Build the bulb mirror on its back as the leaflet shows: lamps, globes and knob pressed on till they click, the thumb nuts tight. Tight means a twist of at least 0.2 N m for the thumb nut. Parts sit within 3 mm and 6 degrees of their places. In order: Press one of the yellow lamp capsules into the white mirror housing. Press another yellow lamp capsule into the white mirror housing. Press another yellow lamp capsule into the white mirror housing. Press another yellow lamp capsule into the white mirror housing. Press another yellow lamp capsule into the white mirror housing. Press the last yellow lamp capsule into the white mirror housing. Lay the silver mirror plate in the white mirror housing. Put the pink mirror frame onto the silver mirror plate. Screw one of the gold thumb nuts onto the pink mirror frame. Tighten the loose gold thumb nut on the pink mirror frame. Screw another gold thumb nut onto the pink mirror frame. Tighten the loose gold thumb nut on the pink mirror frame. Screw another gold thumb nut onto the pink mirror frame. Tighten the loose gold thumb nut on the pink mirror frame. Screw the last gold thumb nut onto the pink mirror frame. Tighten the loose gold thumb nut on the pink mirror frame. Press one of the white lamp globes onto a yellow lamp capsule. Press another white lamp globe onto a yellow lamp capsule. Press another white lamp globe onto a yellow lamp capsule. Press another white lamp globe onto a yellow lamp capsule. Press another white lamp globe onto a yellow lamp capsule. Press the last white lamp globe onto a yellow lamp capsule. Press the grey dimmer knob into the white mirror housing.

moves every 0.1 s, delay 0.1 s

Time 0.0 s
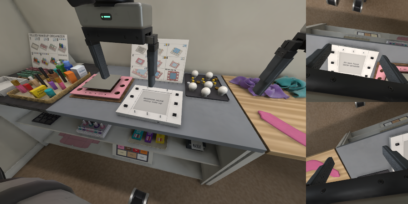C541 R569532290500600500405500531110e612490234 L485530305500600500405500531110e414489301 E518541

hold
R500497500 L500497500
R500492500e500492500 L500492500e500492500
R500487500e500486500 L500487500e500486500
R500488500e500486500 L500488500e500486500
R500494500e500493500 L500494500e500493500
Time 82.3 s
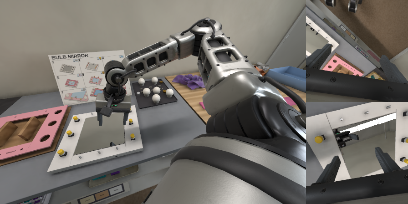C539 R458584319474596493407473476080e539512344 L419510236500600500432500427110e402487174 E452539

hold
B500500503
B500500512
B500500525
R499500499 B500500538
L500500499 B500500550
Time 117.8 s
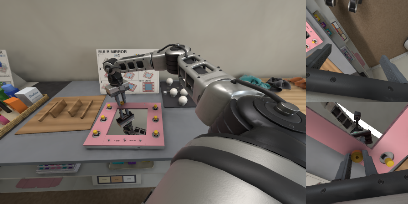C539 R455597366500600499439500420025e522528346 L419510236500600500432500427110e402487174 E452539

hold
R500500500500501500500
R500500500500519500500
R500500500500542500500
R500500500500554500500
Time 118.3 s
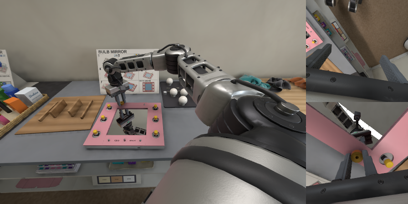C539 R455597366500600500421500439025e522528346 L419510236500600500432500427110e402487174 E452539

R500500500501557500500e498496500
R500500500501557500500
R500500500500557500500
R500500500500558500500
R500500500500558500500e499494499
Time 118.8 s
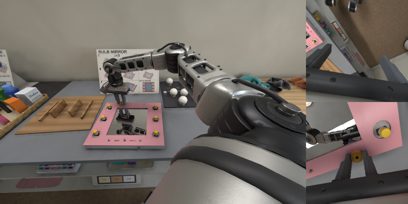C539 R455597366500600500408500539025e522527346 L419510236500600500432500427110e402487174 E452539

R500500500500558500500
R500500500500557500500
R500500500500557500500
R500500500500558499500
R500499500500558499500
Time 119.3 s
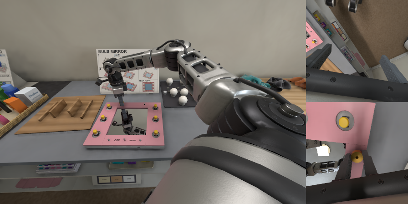C539 R455596366500600500488500599025e522525345 L419510236500600500432500427110e402487174 E452539

R500499500500557500500
R500499500501557500500
R500499500501558500500e499493499
R500499500500558500500
R500499500500557500500
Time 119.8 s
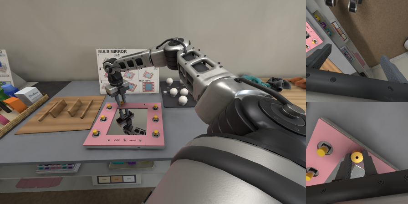C539 R455597366500600500581500559025e521523345 L419510236500600500432500427110e402487174 E452539

R500499500500557499500
R500499500500558499500
R500499500500558500500
R500499500501557500500e498493499
R500499500500557499500
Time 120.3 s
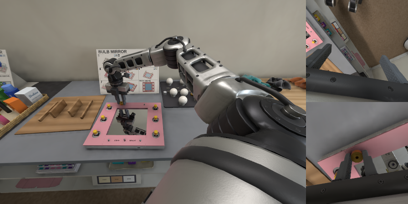C539 R455597366500600500586500450025e521522345 L419510236500600500432500427110e402488174 E452539

R500499500500558500500
R500499500500558500500
R500499500500556500500
R500499500500539500500
hold
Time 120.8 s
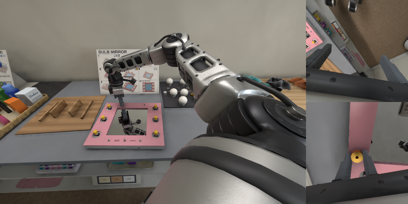C539 R455597366500600500519500402025e520520344 L419511236500600500432500427110e402488174 E452539

R500499500500503500500
hold
R500499500500500500510
hold
R500500500500498499500
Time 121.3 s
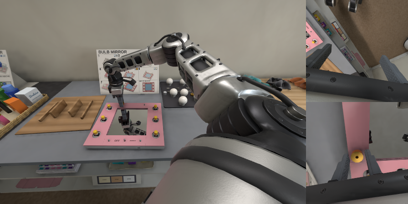C539 R455597366500600500516500401035e520520344 L419511236500600500432500427110e402488174 E452539

R500501500500481499500
R500501499500459500500e500501500
R501500500500446500500
R500499500500443500500
R500500500499443500500
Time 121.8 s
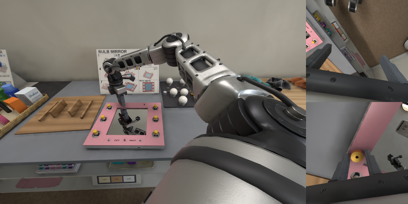C539 R455596366500600500577500436035e520521344 L419510236500600500432500427110e402487174 E452539

R500501500499443500500
R500501500500442500500
R500500500500442501500
R500500500500443500500e501500500
R500500500500443500500
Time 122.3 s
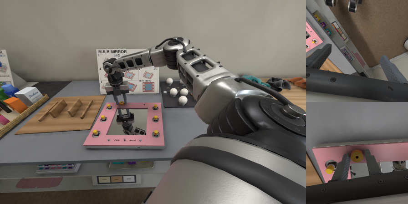C539 R455597366501600500594500535035e521523345 L419510236500600500432500427110e402487174 E452539

R499500500500442500500
R501501500499442500500
R501500500499443500500
R500500500500443500500
R499500500500442501500
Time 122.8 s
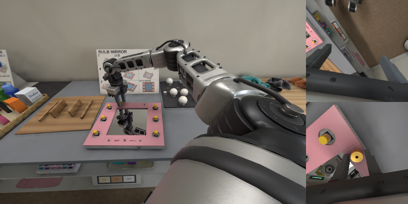C539 R455597366501600500515500599035e521526345 L419510236500600500432500427110e402488174 E452539

R500500500500442501500e502499500
R500500500500443500500
R500499500500443500500
R500500500499443500500
R500501500499443500500
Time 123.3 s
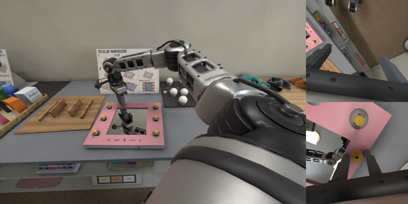C539 R455596366500600500422500562035e522526345 L419510236500600500432500427110e403487174 E452539

R500500500500442500500
R500500500500442500500
R500500500500443500500e500500500
R500501500500443500500
R500500500500442500500
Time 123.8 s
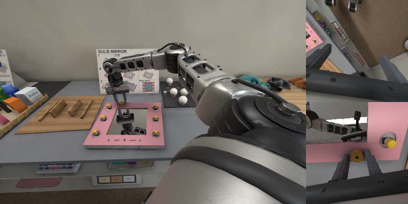C539 R455597366500600500407500462035e522528346 L419510236500600500432500427110e402487174 E452539

R500500500500444500465
R500500500500462500500
R500500500500484500500
hold
R500500500500501500500
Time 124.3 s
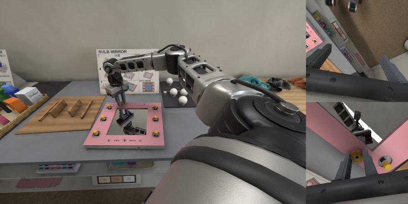C539 R455597366500600500442500419026e522529346 L419510236500600500432500427110e402487174 E452539

R500500500500519500500
R500500500500542500500e498497500
R500500500500555500500
R500500500500557500500
R500500500500557500500
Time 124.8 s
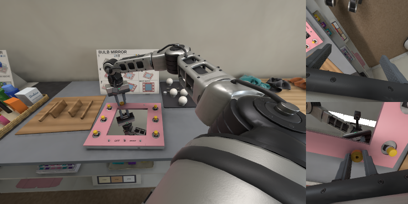C539 R455597366500600500403500477026e522528346 L419511236500600500432500427110e402488174 E452539

R500500500500557500500e500494499
R500500500500558500500
R500500500500558500500
R500500500500557500500
R500500500500557500500
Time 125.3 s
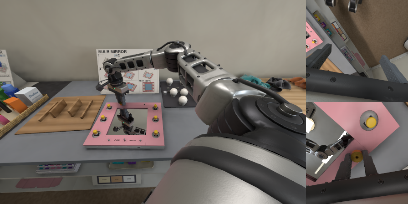C539 R455597366500600500440500580026e522526345 L419510236500600500432500427110e402487174 E452539

R500500500500558499500
R500500500500558499500
R500500500500558500500e498496500
R500500500500557500500
R500500500500557500500
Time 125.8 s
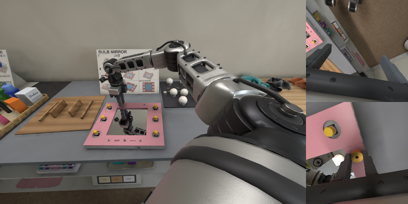C539 R455598366500600500530500595026e521526345 L419511236500600500432500427110e402488174 E452539

R500500500500558500500
R500500500500558499500e498493498
R500500500500557499500
R500500500501557499500
R500500500501558499500
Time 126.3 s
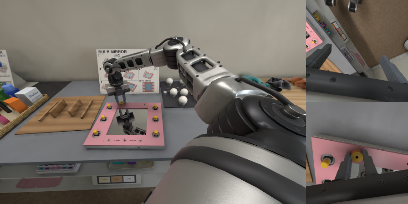C539 R455597366500600500598500521026e521523345 L419510236500600500432500427110e402488174 E452539

R500500500500558499500
R500500500500557499500
R500500500500557499500
R500500500500558499500
R500500500500558500500e498492498
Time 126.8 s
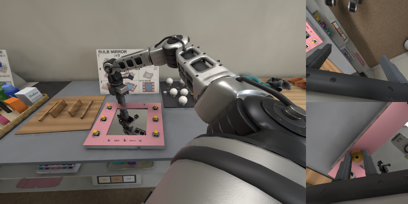C539 R455597366500600500566500425026e520521345 L419510236500600500432500427110e402487174 E452539

R500500500500556500500
R500500500500538499500
R500499500500516500500
hold
hold
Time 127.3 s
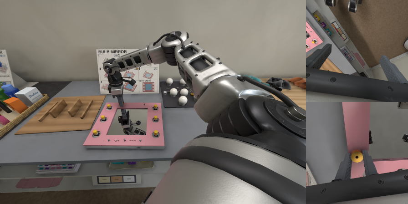C539 R455597366500600500516500401026e519519344 L419510236500600500432500427110e402487174 E452539

R500499500500500500510
hold
hold
hold
R500501500500498500500
R501501500500481500500
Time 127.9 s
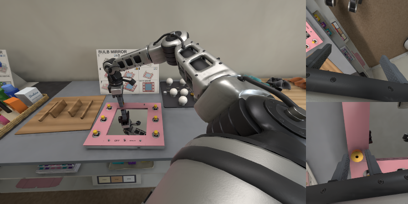C539 R455597366500600500516500401036e519519344 L419510236500600500432500427110e402488174 E452539

R500500500500459500500
R500500500500446500500
R500500500500442500500
R500500500500442500500
R500501500500442500500
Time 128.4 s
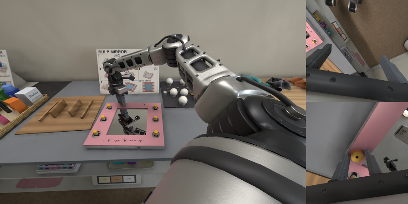C539 R455597366500600500583500445036e520522345 L419510236500600500432500427110e402488174 E452539

R500500500500442500500
R500500500500442500500
R500500500500443500500e500500500
R500500500500443500500
R500500500500442500500
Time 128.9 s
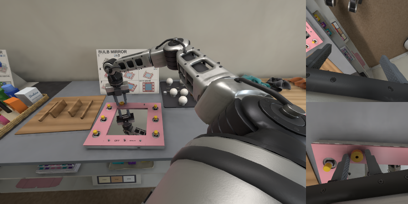C539 R455597366500600500589500546036e521524345 L419510236500600500432500427110e402488174 E452539

R500500500499442500500
R500500500499442500500
R500500500500442500500
R500500500500442500500
R500500500500442500500e500500500
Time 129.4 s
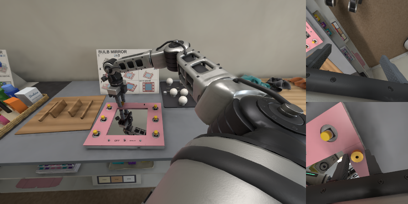C539 R455597366500600500503500600036e522526345 L419510236500600500432500427110e402488174 E452539

R500501500499442500500
R500500500499442500500
R500500500500443500500
R500500500500443501500
R500500500499442501500
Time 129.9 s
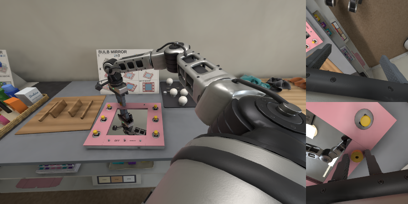C539 R455597366501600500414500551036e522528346 L419510236500600500432500427110e402488174 E452539

R500500500500442500500e500500500
R500501500500442500500
R499500500500444500464
R500500500500462500500
R500500500500484500500
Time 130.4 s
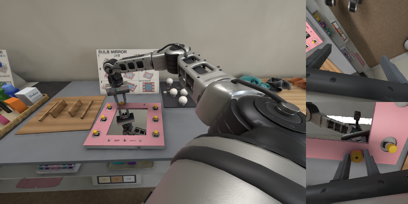C539 R455597366500600500412500453024e522528346 L419510236500600500432500427110e402488174 E452539

hold
R500500500500501500500
R500500500500518500500
R500500500500540500500
R500500500500553500500
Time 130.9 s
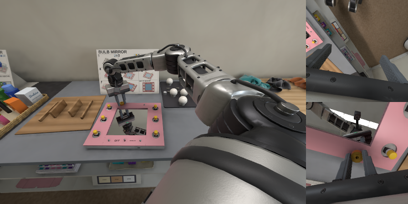C539 R455597366500600500404500473024e522529346 L419510236500600500432500427110e402488174 E452539

R500500500500556500500e500494499
R500500500500556500500
R500500500500556500500
R500500500500556499500
R500500500500556499500
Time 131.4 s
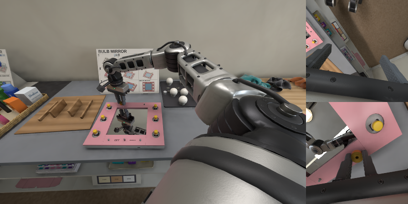C539 R455597366500600500420500561024e522526345 L419510236500600500432500427110e403487174 E452539

R500500500500556500500
R500500500500556500500
R500500500500556499500e498495499
R500500500500556499500
R500500500500556499500
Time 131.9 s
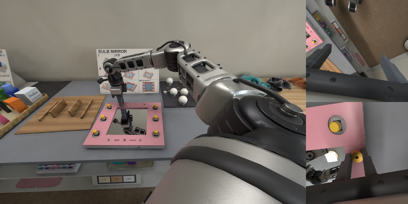C539 R455597366500600500511500599024e521525345 L419510236500600500432500427110e402487174 E452539

R500499500500556500500
R500499500500556500500
R500499500500556499500
R500499500500556499500e497492498
R500499500501554499500
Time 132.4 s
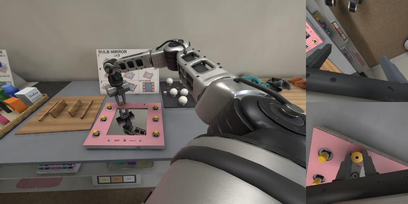C539 R455597366500600499591500542024e521524345 L419510236500600500432500427110e402488174 E452539

R500499500501537499500
R500499500500516500500
hold
hold
R500499500500521500500
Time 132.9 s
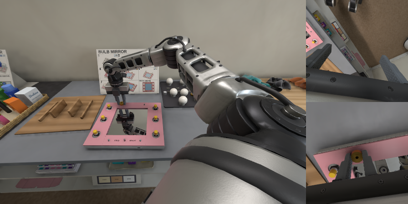C539 R455597366500600500600500500024e521522345 L419510236500600500432500427110e402487174 E452539

R500499500500538500500
R500499500500530500500
hold
R500499500500503500500
hold
